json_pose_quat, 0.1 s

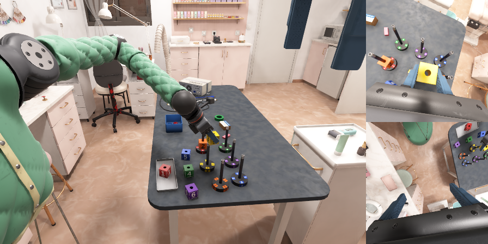R 642 19 607, 0 0 -100, 0 100 0, 110. L 584 491 187, 57 20 -80, 34 -94 0, 40. Camera 509 -240 642, -6 88 -47, 100 6 -1
{"right": {"position": [0.642, 0.019, 0.607], "rotation": [0.001, 0.000, -1.000, 0.001], "gripper": 0.110}, "left": {"position": [0.584, 0.491, 0.187], "rotation": [0.052, -0.935, -0.163, -0.312], "gripper": 0.040}}

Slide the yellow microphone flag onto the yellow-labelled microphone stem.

{"right": {"position": [0.641, 0.018, 0.607]}, "left": {"position": [0.574, 0.516, 0.181], "gripper": 0.025}}
